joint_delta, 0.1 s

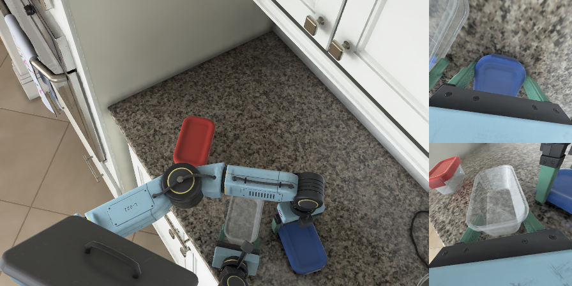R joints 88 24 -93 123 -154 57 75, 437 87 18, 63 64 -44, 71 -70 0, 77. L joints 101 0 -94 43 100 -95 117, 576 31 20, 1 0 -100, 96 -27 1, 97. Torso joints 152. Camera 104 -214 1198, 31 42 -85, 84 -54 4

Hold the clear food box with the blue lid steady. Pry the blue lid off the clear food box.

R499501498500504499500533 L499501500501499501500510
